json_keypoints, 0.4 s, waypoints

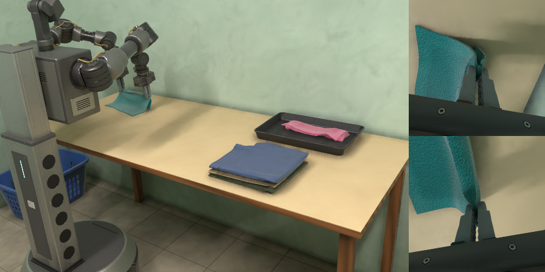R 603 -12 80, 12 -2 -99, 98 -15 12, 5. L 639 215 81, 12 -2 -99, 98 -15 13, 6. Base. Camera -1057 -1583 797, 74 54 -39, 57 -82 -6
{"right": {"points": [589.2, -10.0, 198.8, 590.6, -10.5, 78.1, 615.6, -14.4, 81.1]}, "left": {"points": [623.9, 217.6, 200.0, 651.7, 213.2, 82.6, 625.9, 217.2, 79.3]}, "base": [0.0, 0.0, 0.000]}

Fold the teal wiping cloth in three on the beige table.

{"right": {"points": [545.1, 2.3, 196.8, 572.9, -3.3, 79.7, 591.6, -6.6, 86.0]}, "left": {"points": [585.1, 229.7, 197.7, 634.4, 220.7, 87.9, 610.9, 225.0, 79.9]}, "base": [0.1, 0.0, 0.000]}
